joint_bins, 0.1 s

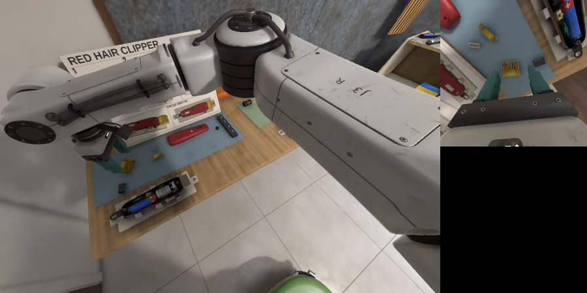R joints 5 91 -99 87 92 -81 15, 845 317 919, -1 0 -100, -92 39 1, 59. Torso joints 389. Base. Head -28 54. Camera 507 161 1300, 51 -27 -81, -47 -88 0

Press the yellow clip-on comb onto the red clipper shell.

125 126 124 122 127 132 127 160 130 128 128 128 128 128
